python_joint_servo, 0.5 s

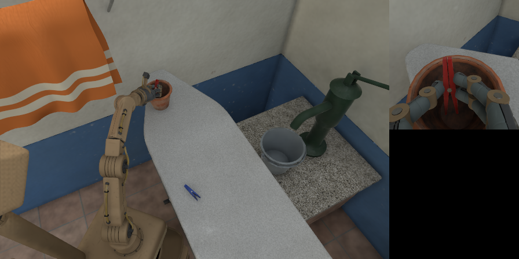R joints -15 32 52 -38 46 108, 597 80 989, 87 -6 -48, -6 -100 0, 8, tips 0 -17 122, 10 5 123, -10 7 123. Torso joints 225. Camera -82 -350 1791, 54 21 -82, 33 -94 -3
arm.servo_j([-0.262, 0.550, 0.906, -0.663, 0.807, 1.879])
arm.gripper.move(0.008)
arm.move_thumb(0.000, -0.017, 0.122)
arm.move_index(0.010, 0.005, 0.123)
arm.move_middle(-0.010, 0.007, 0.123)
torso.move(0.225)

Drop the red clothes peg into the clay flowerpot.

arm.servo_j([-0.261, 0.550, 0.905, -0.662, 0.808, 1.878])
arm.gripper.move(0.012)
arm.move_thumb(0.000, -0.018, 0.122)
arm.move_index(0.010, 0.006, 0.123)
arm.move_middle(-0.010, 0.008, 0.123)
